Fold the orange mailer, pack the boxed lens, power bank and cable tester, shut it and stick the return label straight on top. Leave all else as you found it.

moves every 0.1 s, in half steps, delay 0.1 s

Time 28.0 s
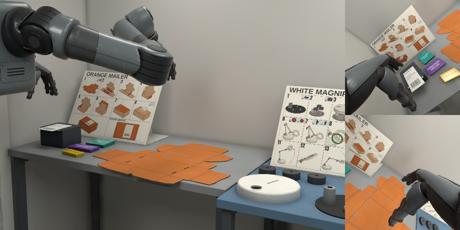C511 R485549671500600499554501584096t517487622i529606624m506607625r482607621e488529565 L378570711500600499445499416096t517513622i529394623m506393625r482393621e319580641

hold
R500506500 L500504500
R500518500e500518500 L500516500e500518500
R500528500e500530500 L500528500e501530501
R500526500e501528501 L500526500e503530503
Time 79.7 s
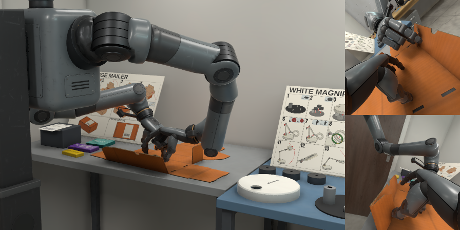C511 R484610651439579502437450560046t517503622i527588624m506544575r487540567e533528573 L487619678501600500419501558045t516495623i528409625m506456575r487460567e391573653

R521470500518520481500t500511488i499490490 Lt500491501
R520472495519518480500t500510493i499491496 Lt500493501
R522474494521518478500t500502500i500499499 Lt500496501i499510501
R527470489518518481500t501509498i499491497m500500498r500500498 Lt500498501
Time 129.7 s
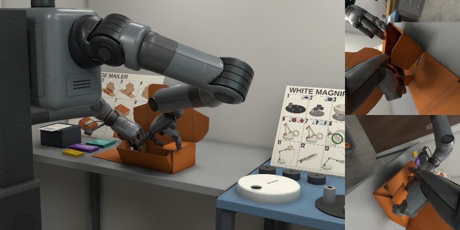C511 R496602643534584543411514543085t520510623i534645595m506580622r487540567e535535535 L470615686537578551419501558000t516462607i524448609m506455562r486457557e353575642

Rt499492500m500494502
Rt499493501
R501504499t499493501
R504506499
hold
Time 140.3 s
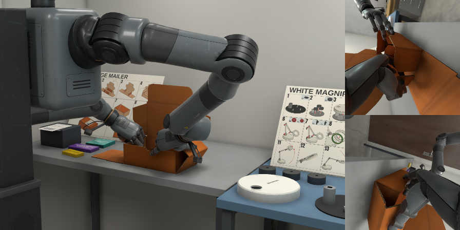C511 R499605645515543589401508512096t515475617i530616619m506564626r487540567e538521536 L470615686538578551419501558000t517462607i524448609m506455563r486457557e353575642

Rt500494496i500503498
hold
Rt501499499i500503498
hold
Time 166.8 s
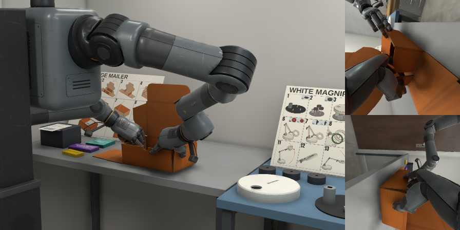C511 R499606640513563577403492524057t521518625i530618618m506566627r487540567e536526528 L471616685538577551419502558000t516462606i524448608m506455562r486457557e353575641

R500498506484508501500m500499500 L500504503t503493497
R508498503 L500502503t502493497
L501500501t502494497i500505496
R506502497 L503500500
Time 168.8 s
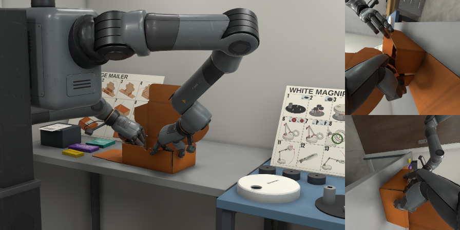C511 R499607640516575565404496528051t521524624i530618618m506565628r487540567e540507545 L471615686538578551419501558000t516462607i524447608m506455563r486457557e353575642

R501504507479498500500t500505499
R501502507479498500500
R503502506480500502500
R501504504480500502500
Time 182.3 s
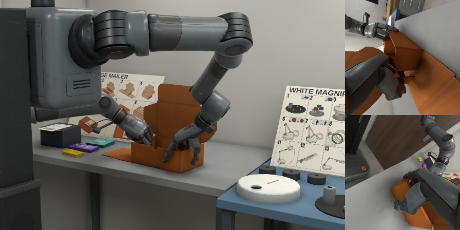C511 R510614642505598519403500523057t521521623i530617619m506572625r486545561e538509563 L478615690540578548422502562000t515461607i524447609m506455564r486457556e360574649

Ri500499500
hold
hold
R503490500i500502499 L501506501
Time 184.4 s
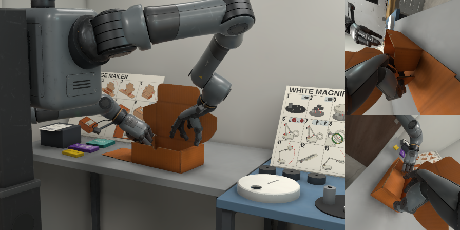C511 R514598648505598518422493562059t521519624i530616618m506573625r486545561e538496558 L478615690540578549422502562000t516461607i524447608m506455563r486457556e360574649

R497540506493500495500
R498538504492500497500i499489500r500498503
R496532504493500498500
R496526504493500498500
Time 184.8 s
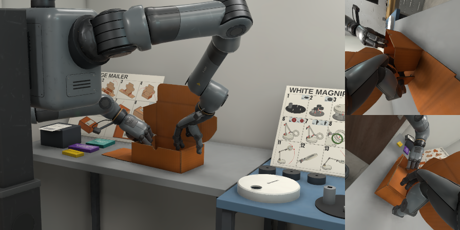C511 R513606648508599513422498562064t517507624i527588625m506587625r487541565e537498565 L478615690540578549422502562000t516461607i524447608m506455563r486457556e360574648

R496520504494500500500
R495514507496500501500
R494514508496500501500e495506521
R494514508493500501500
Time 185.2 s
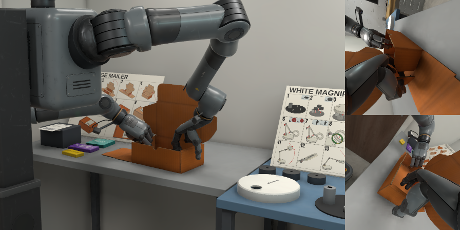C511 R512611649508599509422501562064t517507624i527587624m506587625r487540567e536500569 L478615690540578549422502562000t516461607i524447608m506455563r486457556e360574649

R494514508493500501500
R494514508493500501500
R497520508493498501500
R500524508490496501500
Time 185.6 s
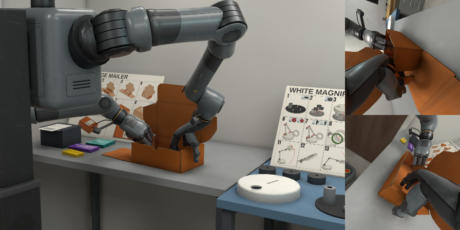C511 R510614650507600503421503562064t517507624i527587624m506587625r487540567e535502573 L478615690540578549422502562000t516461607i524447608m506455563r486457556e360574649

R500526508490496501500
R500522508491496502500
R500514506
hold
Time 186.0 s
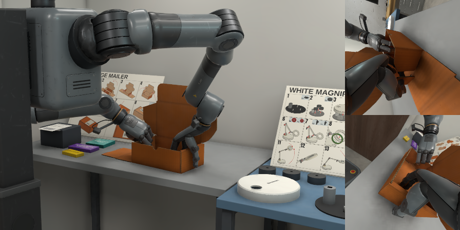C511 R510619652506600497420507559064t517507624i527587624m506587625r487540567e534508578 L478615690540578549422502562000t516461607i524447608m506455563r486457556e360574648

Rm500501500
hold
hold
R501508501
R501514501
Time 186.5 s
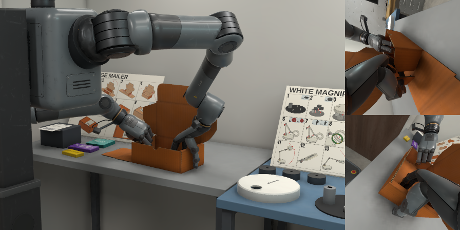C511 R510619652506600496419507559064t517507624i527587624m506587624r487540567e534508578 L478615690540578549422502562000t516461607i524447608m506455563r486457556e360574649

R501518499i500501501
R504522499
R504522499m500502501
Ri500502501
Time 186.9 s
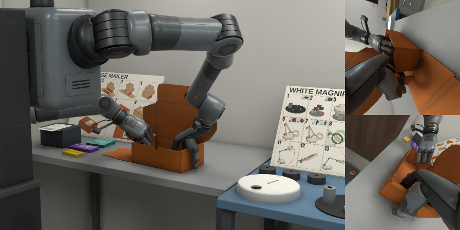C511 R510620652504600498419505559063t517507624i527586625m506587624r487540567e534510577 L478615690540577549422502562000t516461607i524447609m506455564r486457556e360574649

Rm500502500
Ri500503500
R501524499m500502500 L501508499t504488493i499511493
R501526499 L518504487t502496498i500504498
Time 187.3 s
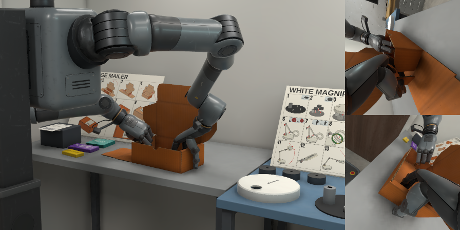C511 R510620652503600498419504559064t517507624i527586625m506588624r487540567e534511576 L478615690540577549422502562000t516461607i524447609m506455564r486457556e360574649

R503528497 L535498474t500501500i500499500
R504530499 L544498474t500501500
Ri500504501 L545500481t499501499i500498499
Ri500505501m500502501 L546500485i500499499e537512491
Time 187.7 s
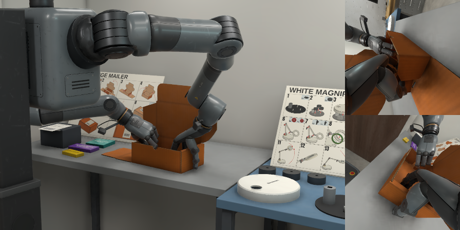C511 R510620652503600498419503559063t517507624i527585624m506587624r487540567e534511576 L484615685540578549421501562001t516466609i525444610m506455564r486457556e364576647

L542498484t499502499i500496498m500500502r500501502
L521484478t500505498i501491497m500501505r500501505
Ri501507500 L498468477t502510498i501487499m500502507r500501505
R503530497 L483462478t502512499i501491500m500501507r500501505
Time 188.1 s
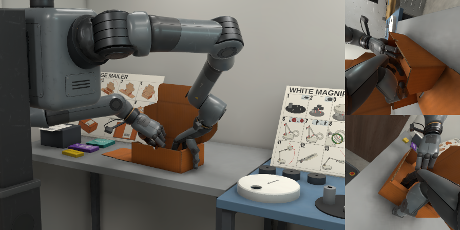C511 R510620652502600499419503558064t517507624i527585625m506588625r487540567e534512576 L489612681540578549421501562009t516472608i525437608m506456567r487458560e370578646

L477462483497500500500t501505500m500500506r500501505
Ri501506500 L469468498488496505500t500500501r500501504
Ri501507500m500500501 L460476515477492513500t500497501r500501503
L449484536465490518500t500498500m500500501
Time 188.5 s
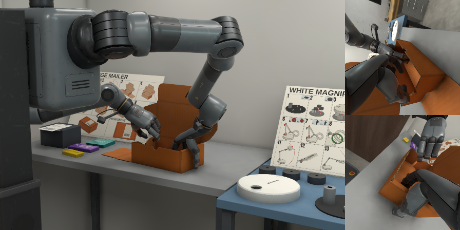C511 R510620652503600499419503559064t517507624i527586625m506589625r487540567e534512576 L482603678537581545420503560019t517479608i526430608m506456574r487459565e365577645

Rm500499501 L439490549456488523500m500500501e491478535
Ri501507500 L435492556452488524500e497478535
L435496556452488524500
Ri501508500 L439504558455486522500
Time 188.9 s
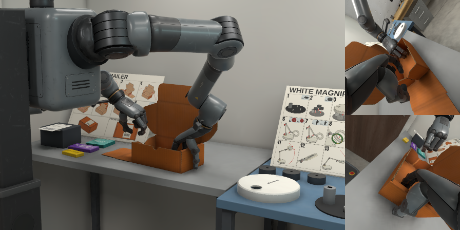C511 R510620652503600499419503559064t517507624i527586625m506588625r487540567e534512576 L467601686520596518415508551017t517477607i526430608m506456575r487460566e362573652

Rm500499501 L443514562461488519500
Rm500498500 L448538568474492507500
Ri501509499 L452560573488494495500
L463570566495496491500
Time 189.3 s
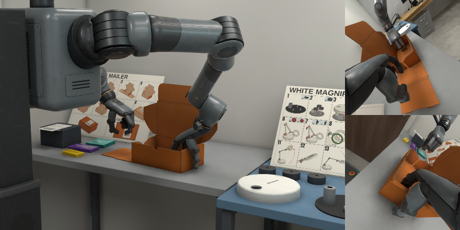C511 R510620652503600499419503558064t517507624i527586625m506588625r487540567e534511576 L454607698511599495410512543017t517477607i526430608m506456575r487460566e362568658

R501532499493502493500 L475568552496496493500
L490560531
Ri501510500m500498501 L499548511
L504528504
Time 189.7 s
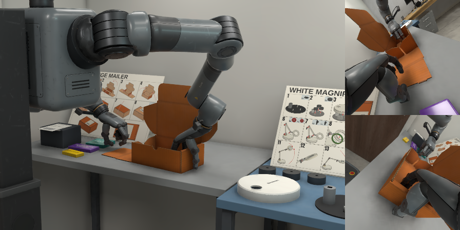C511 R510620652503600498419503559064t517507624i527586624m506588624r487540567e534511576 L449620706516599493410517540017t517477607i526430608m506456575r487460566e363569658

Ri501511500
Rm500497501 L503504503
hold
Ri501511500
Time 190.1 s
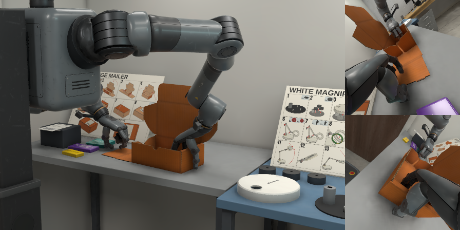C511 R510620652503600499419503559064t517507624i527586624m506588624r487540567e534511576 L449622706516599494410517540017t517477607i526430608m506456575r487460566e364569657

hold
Ri501512500 L503504506
Rm500496501
hold
Ri501512499 L503504506
Ri501513499
Rm500495500
L504506504
Ri501513498 L504510504
R501532499i501513498 L504512504
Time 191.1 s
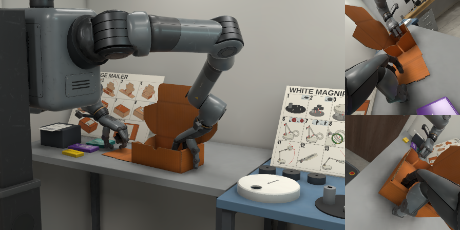C511 R510620652503600499419503559063t517507624i527586625m506586625r487540567e534511576 L449622706515599494410517540017t517477607i526430608m506456575r487460566e364569657

L503512506
Rm500499500 L503512506
L501512504
L501504504
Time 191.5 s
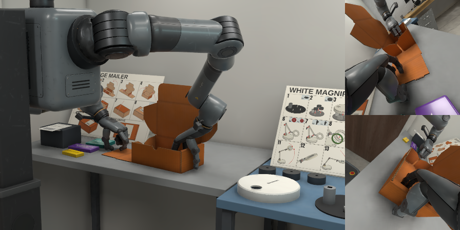C511 R510620652503600498419503559063t517507624i527587624m506585624r487540567e534511576 L449624706516599494410517540017t517477607i526430608m506456575r487460566e364569657

Rm500500501
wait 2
Rm500501501
hold
L504504504
Rm500502501 L508506500
L513506496
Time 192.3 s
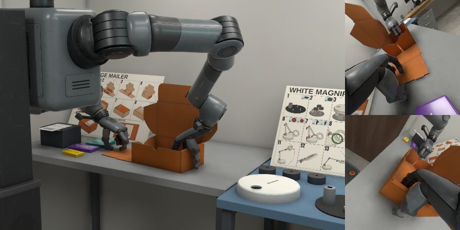C511 R510620652503600498419503559064t517507624i527587624m506586624r487540567e534511576 L449624706515599494410517540017t517477607i526430608m506456575r487460566e364569657

L514508495
L514508495
Rm500503501 L513508496499500499500
Ri501512500 Lt501498500
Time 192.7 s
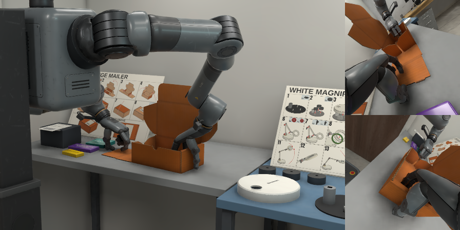C511 R510620652503600498419504559064t517507624i527587624m506586624r487540567e534511576 L451624705515599494410516540019t516479608i526430608m506456575r487460566e365570657

L511510498
Rm500504501
R500532500i501512499 L511510498t502497500
L510506499t502496499
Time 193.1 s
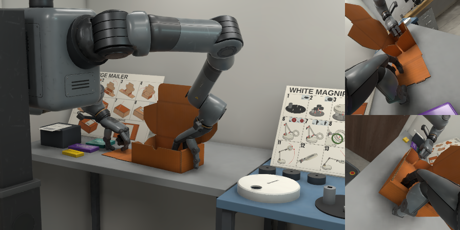C511 R510620652503600498419504559064t517507624i527587625m506587625r487540567e534511576 L451624705515599494410516540020t516479608i526430608m506456575r487460566e365570657

Rm500503500 L509500498
L509494498t502495499
R500532500i501512498 L509486498t503494498
L512482495499500501500t503493498
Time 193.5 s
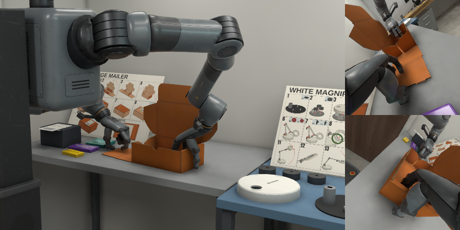C511 R510620652503600498419503559065t517507624i527587625m506588625r487540567e534511576 L451622705515599494410516540020t516480609i526430608m506456575r487460566e364570657

R500532500 L514482495500500503500
L517482492500500503500t503492497
L520480490500500503500
L523480487500500506500t504491497
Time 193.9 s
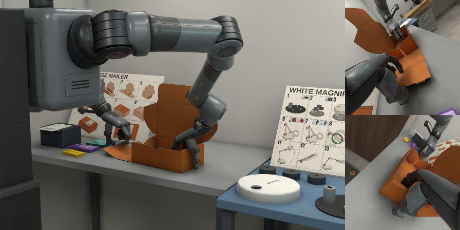C511 R510620652503600498419504559065t517507624i527587624m506588624r487540567e534511576 L452617704513599495410514541020t516480608i526430608m506456575r487460566e364569657

Rm500502501 L526480484501500507500t504490497
L529484482501500507500t504490497
L532488479t504490497
Rm500502501 L535490476
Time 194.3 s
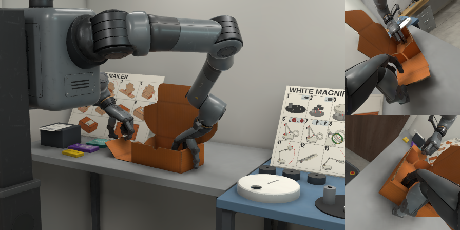C511 R510620652503600498419504559064t517507624i527587624m506588624r487540567e534511576 L455611702508600497409508541018t517478606i526430608m506456575r487460566e364568659

L535494476497500497500t504492500
L534498478495500491500
Rm500501501 L532502479492498488500t503498503
Ri501511500 L529504482491498487500t502501503
